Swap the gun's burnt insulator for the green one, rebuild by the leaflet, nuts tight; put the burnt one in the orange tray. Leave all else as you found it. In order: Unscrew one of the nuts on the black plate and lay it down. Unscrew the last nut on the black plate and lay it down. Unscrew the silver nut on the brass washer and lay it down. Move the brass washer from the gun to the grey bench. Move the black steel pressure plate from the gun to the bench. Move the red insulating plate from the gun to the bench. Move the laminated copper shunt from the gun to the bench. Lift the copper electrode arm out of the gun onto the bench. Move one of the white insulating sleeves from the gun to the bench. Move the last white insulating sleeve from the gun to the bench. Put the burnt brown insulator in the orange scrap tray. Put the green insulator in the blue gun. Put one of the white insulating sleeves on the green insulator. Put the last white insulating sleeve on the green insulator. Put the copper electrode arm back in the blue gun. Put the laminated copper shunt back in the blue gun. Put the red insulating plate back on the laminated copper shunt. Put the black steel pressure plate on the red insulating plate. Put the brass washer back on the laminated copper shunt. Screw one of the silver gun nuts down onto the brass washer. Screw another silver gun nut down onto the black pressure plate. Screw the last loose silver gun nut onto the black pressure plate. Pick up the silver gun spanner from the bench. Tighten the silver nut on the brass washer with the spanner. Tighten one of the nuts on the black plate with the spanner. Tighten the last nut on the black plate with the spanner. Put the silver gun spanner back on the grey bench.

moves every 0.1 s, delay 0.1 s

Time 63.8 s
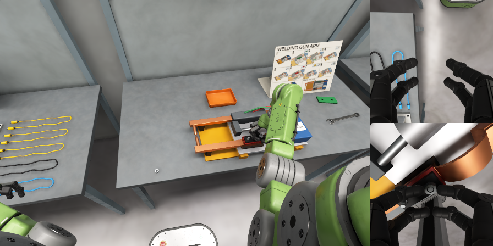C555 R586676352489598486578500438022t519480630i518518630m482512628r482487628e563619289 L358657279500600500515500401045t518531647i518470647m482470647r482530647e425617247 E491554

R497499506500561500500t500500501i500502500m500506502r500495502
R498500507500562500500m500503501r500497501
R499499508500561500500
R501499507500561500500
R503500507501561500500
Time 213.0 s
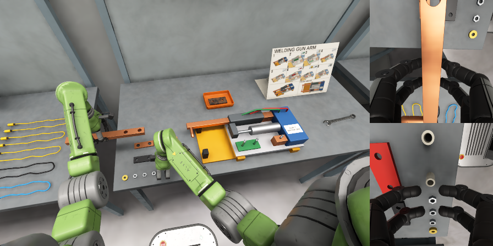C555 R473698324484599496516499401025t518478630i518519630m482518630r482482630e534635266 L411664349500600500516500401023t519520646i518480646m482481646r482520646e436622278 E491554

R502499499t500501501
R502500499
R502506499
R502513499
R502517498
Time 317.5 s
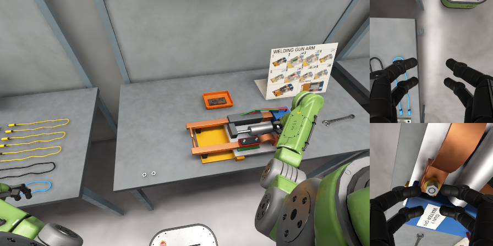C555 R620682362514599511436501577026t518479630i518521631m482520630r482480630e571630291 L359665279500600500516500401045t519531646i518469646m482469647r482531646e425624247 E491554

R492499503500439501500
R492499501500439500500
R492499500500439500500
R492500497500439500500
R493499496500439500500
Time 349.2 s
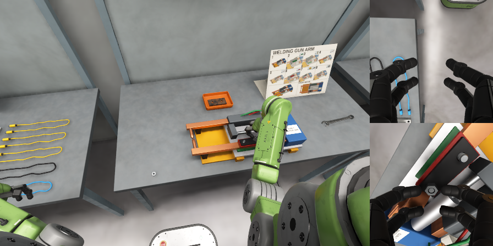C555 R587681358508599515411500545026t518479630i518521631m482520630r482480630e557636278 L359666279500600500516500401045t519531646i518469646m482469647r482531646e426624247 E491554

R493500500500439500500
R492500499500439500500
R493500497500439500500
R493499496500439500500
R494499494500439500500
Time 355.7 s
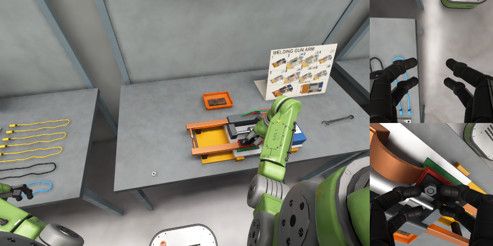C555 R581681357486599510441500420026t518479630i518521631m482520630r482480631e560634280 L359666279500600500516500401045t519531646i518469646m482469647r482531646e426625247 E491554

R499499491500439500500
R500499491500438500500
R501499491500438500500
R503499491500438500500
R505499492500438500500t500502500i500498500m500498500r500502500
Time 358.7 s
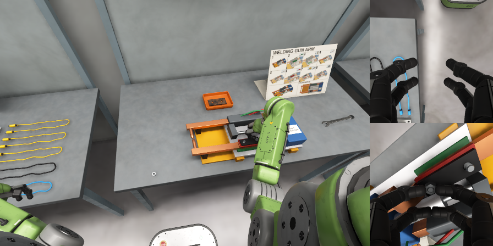C555 R587681358509599514418500557012t519486630i518513630m482507628r482493628e557638278 L359666279500600500516500401045t519531646i518469646m482469647r482531646e426624247 E491554

R506501491500562499500t500504498i501492496r500502499
R505501490500562499500i501492496m500498499
R503502490500561500500i501491496
R501502489500562500500i501491496
R499501490499562500500i501491496
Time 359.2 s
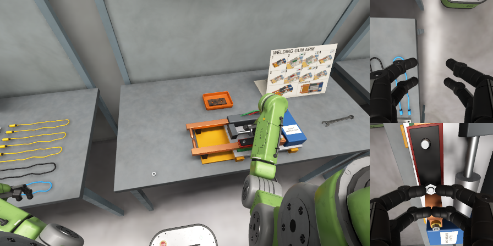C555 R589681354517598500502499600012t519486630i518514630m482507628r482493628e557638282 L359666279500600500516500401045t519531646i518469646m482469647r482531646e426625247 E491554

R497501490499560500500t500503499i501492497m500499499
R498501493500541500500t500501500i500497499m500499500r500501500
Rt500499500i500501500m500501500r500499500
Rt500499500
R501501499499496500500t500498500i500502500m500502500r500498500
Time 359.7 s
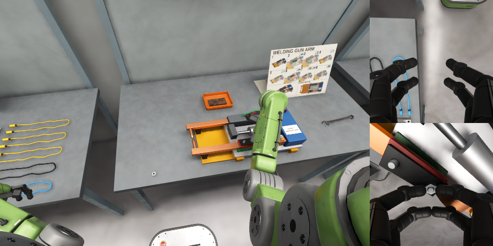C555 R588681351513598489566500575013t519485630i518514630m482507628r482492628e558637286 L359666279500600500516500401045t519531646i518469646m482469647r482531646e426624247 E491554

R502500501499478500500t500497500i500503500m500503500r500497500
R503500505500456500500t500495500i500505500m500506500r500495500
R503499507501442500500t500495500i500508500m500510501r500490501
R501499507500439500500t500497501i500505500m500510502r500491502
R499499507500439500500i500501500r500493502
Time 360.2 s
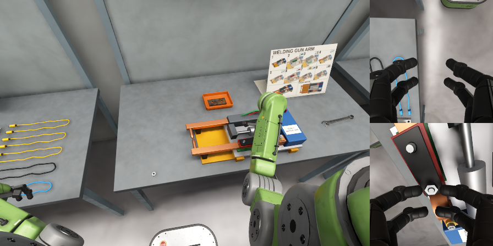C555 R589681354517598500498500600027t519479630i518522630m482517629r482483629e557638282 L359666279500600500516500401045t519531646i518469646m482469647r482531646e426624247 E491554

R498500507500439500500
R497500506500439500500r500498501
R496500505500439500500
R494499504501439501500
R492500503500439501500
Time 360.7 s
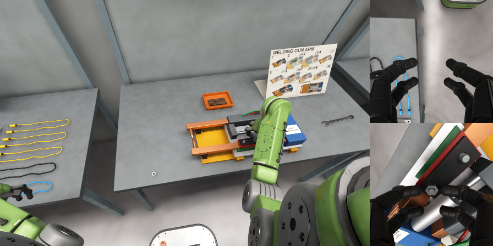C555 R587681358510599514416501555026t519479631i518521630m482520630r482480631e557639279 L359666279500600500516500401045t519531646i518469646m482469647r482531646e426624247 E491554

R492499501500439500500
R492500499500439500500
R493500497501439500500
R494500495501439500500
R494500494500439500500
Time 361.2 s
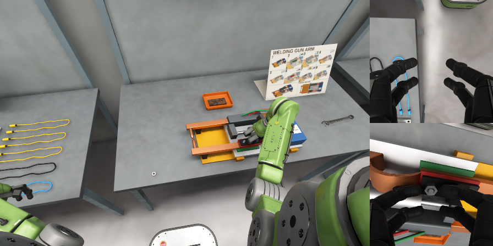C555 R583682358492598515412500452026t519479631i518521630m482520630r482480631e559637279 L359666279500600500516500401045t519531646i518469646m482469647r482531646e426624247 E491554

R495499493500438500500
R497499492500439500500
R498499491500439500500
R500499491500439500500
R502499491500438500500
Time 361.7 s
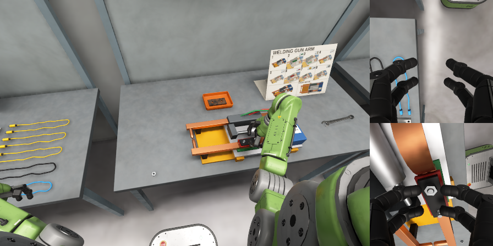C555 R580682354483599498512500401026t519479631i518521630m482520630r482480631e561630284 L359666279500600500516500401045t519531646i518469646m482469647r482531646e426625247 E491554

R504500491500438500500
R505500492500438500500t500502500i500499501m500499501r500502500
R506500493500439500500t500506500i500493501m500496501r500505500
R507499495500441500500i500495500m500495500r500505500
R505499496500459500500i500494500m500495500r500505500
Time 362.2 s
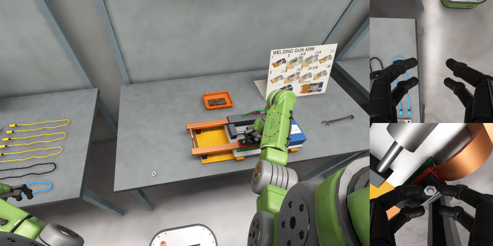C555 R583682350493598484593500464017t519483631i518516631m482517631r482483631e561622287 L359666279500600500516500401045t519531646i518469646m482469647r482531646e426624247 E491554

R503499498500481500500t500498500i500495500m500495500r500505500
Rt500498499i500499499m500499499r500501499
Rt500501498i500496497m500497498r500503498
Rt500504498i500494496m500495497r500505497
R499500499500502500500t500506497i500491495m500493496r500507496
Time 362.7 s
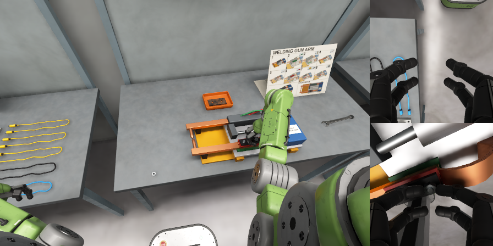C555 R584682350496598483598500480014t519483630i518513630m482513629r482488629e560621288 L359666279500600500516500401045t519531646i518469646m482469647r482531646e425625247 E491554

R497499500500520500500t500509495i500485491m500487492r500512492
R494500502500543500500t500512493i500481488m500486491r500514491
R494499504500557500500t500511494m500490494r500510494
R494499505500561500500t499514493i500478487m500486493r500514493
R496500507500562500500t499517490i500475483m500483489r500517489
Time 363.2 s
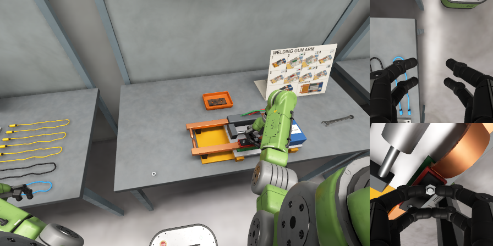C555 R581682351486598489561500420011t519485630i518513630m482507626r482494626e562626287 L359666279500600500516500401045t519531646i518469646m482469647r482531646e426625248 E491554

R498500508500562500500t500518489i500473481m500481487r500519487
R499501508500562500500t501518489i500472480r500519487
R501501508500562500500
R504501507500562500500
R506501506500562500500
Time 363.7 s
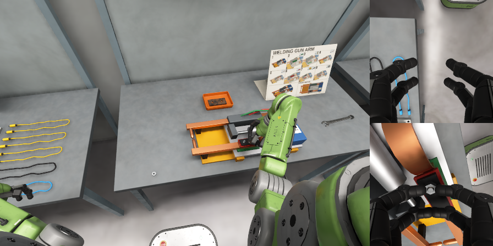C555 R580681356484599506467500406011t519486630i518513631m482506627r482495627e561632283 L359667279500600500516500401045t519531646i518469646m482469647r482531646e426625248 E491554

R508501505500562500500
R509501503500562500500
R510501501500562500500
R510501500500562500500
R510501497500562500500
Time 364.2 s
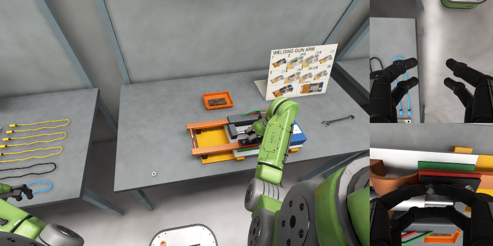C555 R585681359499599517400500497011t520486631i518513631m482506627r482495627e558638278 L359666279500600500516500401045t519531646i518469646m482469647r482531646e426624247 E491554

R510501495500562499500
R509502493500562499500
R507502492500562500500
R506502491500562500500
R504502490499560500500t499518488i500471478m500481486
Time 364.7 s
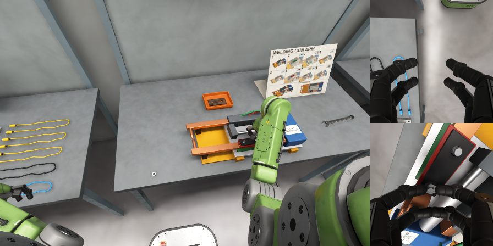C555 R589681357514598511442499582011t520486631i518513631m482506627r482495627e557639279 L359666279500600500516500401045t519531646i518469646m482469647r482531646e426625247 E491554

R502502490499552500500
R501502492499541500500
R500502493499535500500
R500502493500533499500
R499502493500532499500
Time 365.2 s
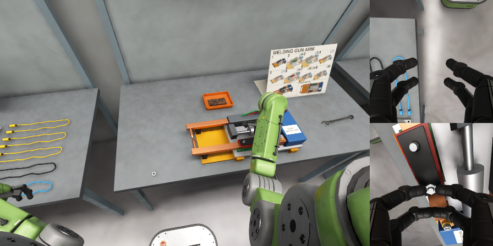C555 R589681353517599496524500597011t519486631i518513632m482506627r482495627e557638284 L359666279500600500516500401045t519531646i518469646m482469647r482531646e426625247 E491554

R499502494499532500500
R498502494499533500500
R498502494499532500500
R498503495500523500500
R500503496
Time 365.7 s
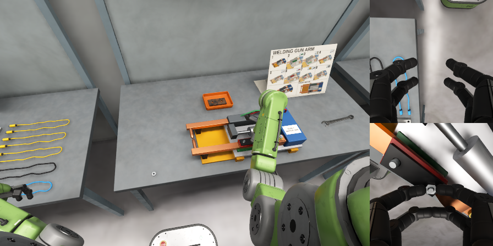C555 R588681351512599489568500573013t519485632i518514632m482506627r482495627e559637287 L359666279500600500516500401045t519531646i518469646m482469647r482531646e426625247 E491554

R501503497
R501503497499501500500
hold
Rt500516489i500473481m500483489r500516489
R502503497499498500500t500507496i500487494m500492496r500507496
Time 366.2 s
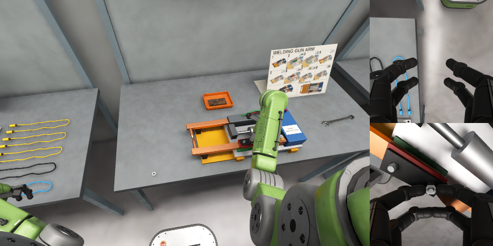C555 R588681351512599489570500571013t519485632i518514632m482506627r482495627e559637287 L359666279500600500516500401045t519531646i518469646m482469647r482531646e426625247 E491554

R502503498499495500500t500499500i500500501m500499500r500501500
R502502498499493499500t500499500i500501500m500501500r500499500
R502502498499492499500t500498500i500503500m500502499r500499499
R502501498499494500500t500497500i500503500m500502499r500498499
Rt500495500i500505500m500505500r500495500
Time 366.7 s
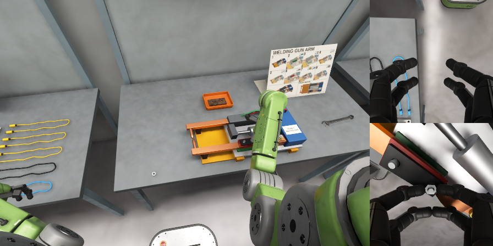C555 R588681351514598489564500577016t519483631i518516632m482508628r482493628e558637286 L359666279500600500516500401045t519531646i518469646m482469647r482531646e426624247 E491554

R500500499500499500500t500494500i500508499m500510502r500488502
R500500499t500497499i500505498m500510502
Ri500502499m500508502r500491502
Rt500501499i500499499
R500498499t500501500
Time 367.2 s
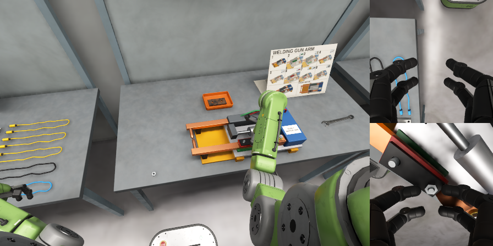C555 R588682351514598489562500578028t519478630i518522631m482519630r482481630e558637286 L359666279500600500516500401045t519531646i518469646m482469647r482531646e426624247 E491554

R500490499r500499501
R498479499500499500500
R485477497500487500500
R469484495500472500500
R456494492500460500500
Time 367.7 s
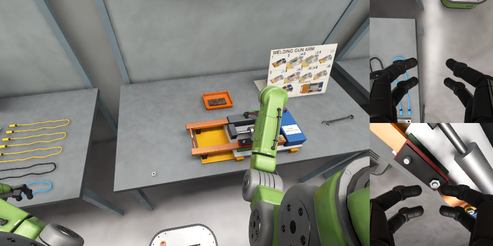C555 R582674350516598492547500588026t519479631i518521631m482520630r482479631e555636284 L359666279500600500516500401045t519531646i518469646m482469647r482531646e425624247 E491554

R450500493500455500500
R448504499499452500500
R448505507499452500500
R445506509499453501500
R441507506500453501500
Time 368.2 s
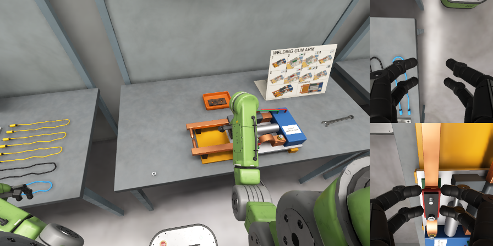C555 R556676352517598505466501594026t519479631i518521631m482520630r482480631e547639276 L359666279500600500516500401045t519531646i518469646m482469647r482531646e426625248 E491554

R438507498500453501500
R437508491500452501500
R438508484500452501500
R440508480500452501500
R443509474500452502500
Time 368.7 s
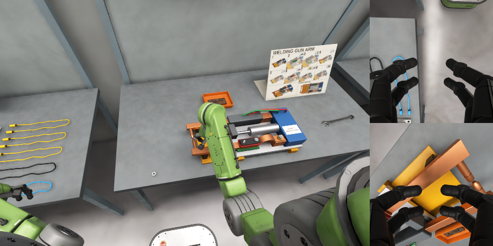C555 R523680348508598516407502537026t519479631i518521631m482520630r482480631e542641268 L359666279500600500516500401045t519531646i518469646m482469647r482531646e426625247 E491554

R446509471500452502500
R448510472500452501500
R447511477500452501500
R447514481499453501500
R447518483499453501500
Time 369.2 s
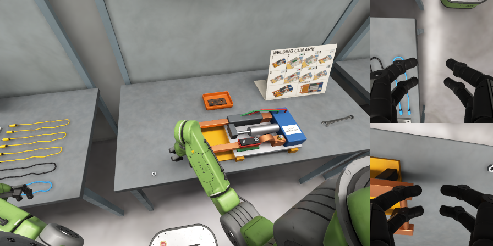C555 R497685337495598517408501462026t519479631i518521631m482520630r482480631e541642263 L359666279500600500516500401045t519531646i518469646m482469647r482531646e426625248 E491554

R448522483499452501500
R449524482500452502500
R451525481500452502500
R452525481500453502500
R458522484500459501500
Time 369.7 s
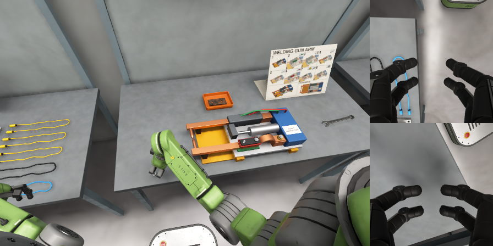C555 R471697327485599506468501405026t519479631i518521631m482520630r482480631e534642267 L359666279500600500516500401045t519531646i518469646m482469647r482531646e426625247 E491554

R466517487500467501500
R480510492500480501500
hold
R501500500500499501500
R502499500
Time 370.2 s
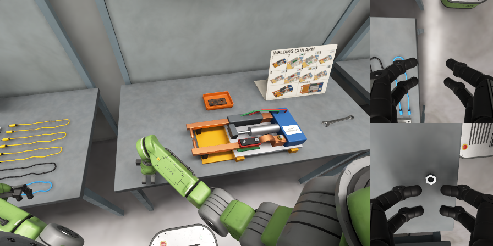C555 R459703322483599499508500400026t519479631i518521631m482520630r482480631e526640271 L359667279500600500516500401045t519531646i518469646m482469647r482531646e427625247 E491554

hold
hold
R502507499500496500500
R503514498500493500500
R503518498500494500500
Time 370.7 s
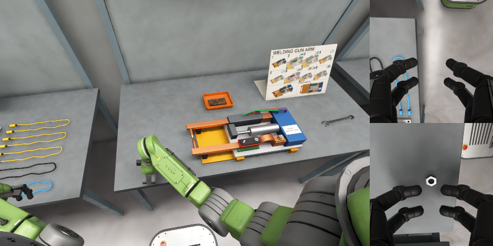C555 R459706322483599498513500401026t519479631i518521631m482520630r482480631e526640271 L359667279500600500516500401045t519531646i518469646m482469647r482531646e426625247 E491554

R502516499
R501510499
hold
hold
Rt500503500i500498500m500498500r500503500
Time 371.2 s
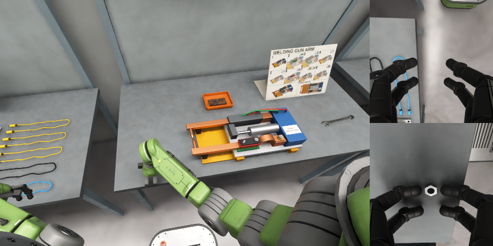C555 R459710322483599498515500401026t519479630i518521630m482520630r482480631e526641271 L359666279500600500516500401045t519531646i518469646m482469647r482531646e426625248 E491554

Rt500505500i500496500m500495500r500505500
Rr500505500
Rt500503501i500496501m500495501r500505500
Rt500502501i500496501m500495501r500505500
Rt500502500i500496500m500495500r500505500
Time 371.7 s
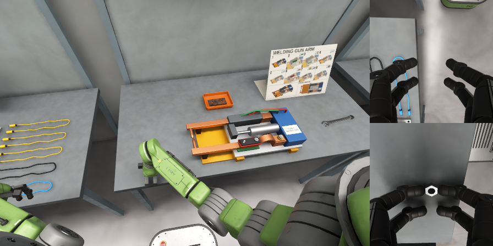C555 R459710322483599498515500401016t519485631i518517630m482515631r482485631e526641271 L359667279500600500516500401045t519531646i518469646m482469647r482531646e426624247 E491554

Rt500498500i500499500m500498500r500502500
Rt500501499i500497498m500498498r500502498
Rt500503498i500494497m500495497r500504497
Rt500505498i500493497m500493496r500506496
Rt500504498m500495497
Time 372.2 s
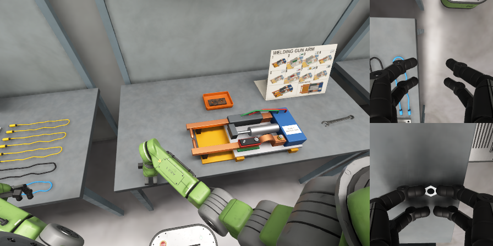C555 R459711322483599498515500401013t519485630i518514630m482508628r482492628e526641271 L359667279500600500516500401045t519531646i518469646m482469647r482531646e426625247 E491554

Rt500506498i500492497m500495498r500505498
R501499499r500504499
R501495499t500504499i500494498m500499500r500501501
R502490499t500502499i500496499m500501501r500499501
R505481501500499501500
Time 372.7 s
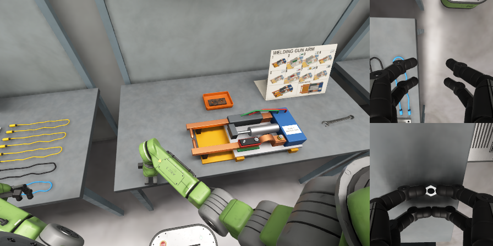C555 R459709322483599498515500401013t519486630i518514631m482507628r482493628e526641271 L359667279500600500516500401045t519531646i518469646m482469647r482531646e426625247 E491554

R510475502500496500500
R525471505500489500500t500503499i500495498
R541469507500481500500t500504498i500494497m500499499r500502499
R554468510499476500500m500498499
R558468511499474499500t500505497i500493496m500497498r500503498
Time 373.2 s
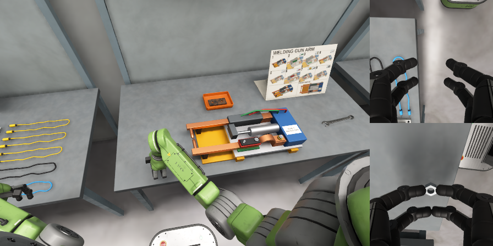C555 R471696324483598495533501406013t519485631i518514631m482507629r482493628e531641270 L359667279500600500516500401045t519531646i518469646m482469647r482531646e426624247 E491554

R560470512500473499500i500492496m500496498r500503498
R562473513500472499500t500506497i500491496r500504498
R564479514499473499500
R565485514499474499500
R566489514500474499500
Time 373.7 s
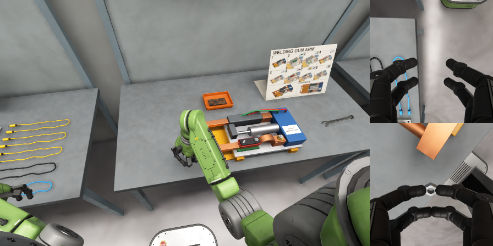C555 R505682332487598487575501434012t519486630i518514630m482506628r482494628e541635269 L359667279500600500516500401045t519531646i518469646m482469647r482531646e426624248 E491554

R567490514500474499500
R568490515500474498500
R568490515500473498500
R567490515500473499500
R567490515500473499500
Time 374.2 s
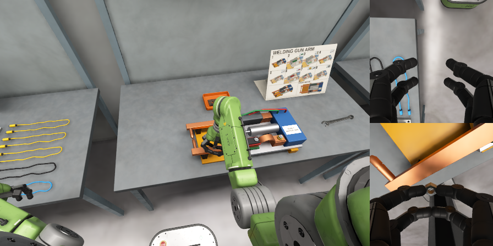C555 R539677339494598483596501474012t519486630i518514630m482506628r482494628e546625273 L359666279500600500516500401045t519531646i518469646m482469647r482531646e426624247 E491554

R567490515500474499500
R564491514500476498500
R555495512500479499500
R542500509500483499500
R526507506500489499500
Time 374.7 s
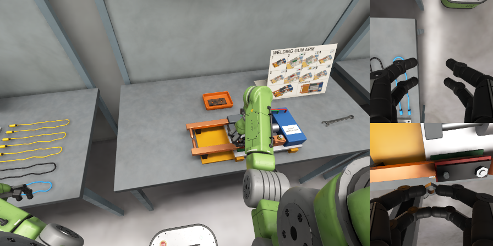C555 R567674346501598482599501512012t519486630i518514630m482506628r482494628e553618281 L359666279500600500516500401045t519531646i518469646m482469647r482531646e426624247 E491554

R512513503
R504511500
Rt500505498i500493496m500498499r500502499e499480498
Rt500503499i500495498m500500501r500500501
R500500499501500500500t500502499i500496498m500501501r500499501
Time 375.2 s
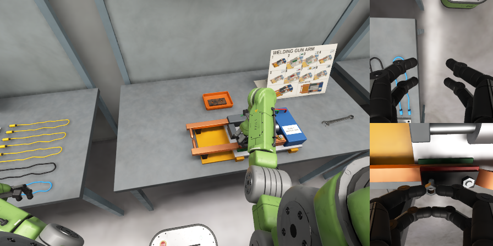C555 R571678347503598482599500516012t519486631i518514630m482506628r482494628e554619282 L359666279500600500516500401045t519531646i518469646m482469647r482531646e426624247 E491554

hold
hold
R502501499
R502504500
R502505500
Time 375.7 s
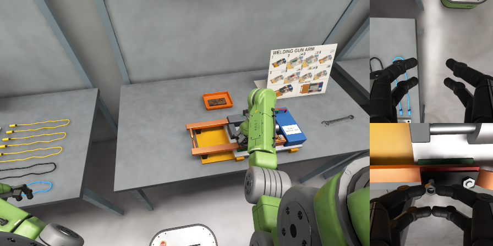C555 R571679347503598483599500516013t519485631i518514630m482507629r482492629e554620282 L359666279500600500516500401045t519531646i518469646m482469647r482531646e426625247 E491554

R501505499
R500503499
hold
hold
hold
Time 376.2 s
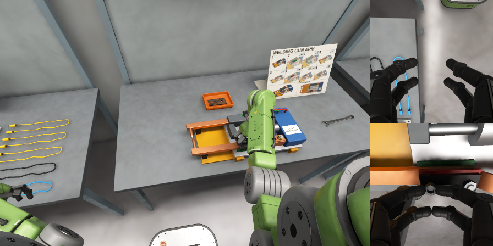C555 R571680347503598483599500516013t519485631i518514630m482507629r482492629e554621282 L359666279500600500516500401045t519531646i518469646m482469647r482531646e426625247 E491554

R500501499500501500500
R499502499500506500500
R497501499500525500500
R494500499500545500500
R493500501500557500500m500499499e504505499
R493500502500559500500t500504499i500494498r500501499
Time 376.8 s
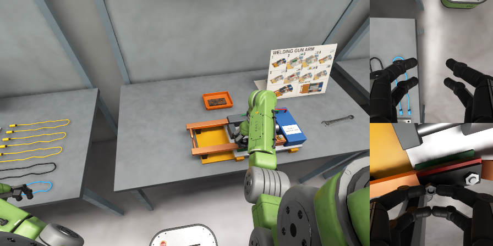C555 R569681347495598483596500474013t519485631i518514630m482507629r482492629e555623283 L359666279500600500516500401045t519531646i518469646m482469647r482531646e426624247 E491554

R494500504500560500500t500504498i500494497m500498498r500502498
R495500505500560500500t500505497i500493496m500497498r500503498
R497500506500560500500i500492496m500496498r500504498
R498500506500560500500t500506497i500491496
R500500507500559500500
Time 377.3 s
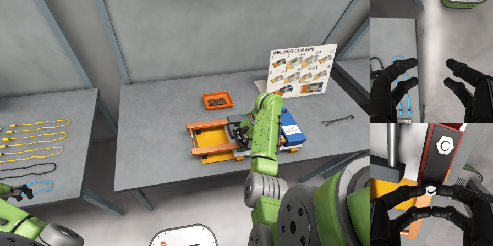C555 R566681351483599496524500403012t519486630i518514630m482506628r482494628e555630279 L359667279500600500516500401045t519531646i518469646m482469647r482531646e426625247 E491554

R502500507500559500500
R504500506500560500500
R505500506501560500500
R506500505500560500500
R507500503500560500500
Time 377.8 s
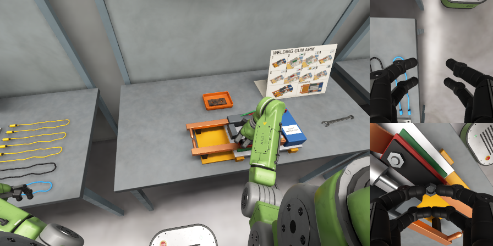C555 R567681355488599513428500431012t519486630i518514630m482506628r482494628e554637274 L359667279500600500516500401045t519531646i518469646m482469647r482531646e426625247 E491554

R508500502500560500500
R509500500500560500500
R509500498501560500500
R508500497501559500500
R508500495500559500500
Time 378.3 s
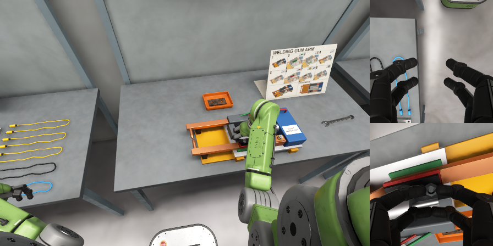C555 R571681356503599517402500519012t519486630i518514631m482506628r482494628e552640273 L359667279500600500516500401045t519531646i518469646m482469647r482531646e426625247 E491554

R507500493500560500500
R506501492500560500500
R504500491500560500500
R503500491500559500500
R501500491500559500500
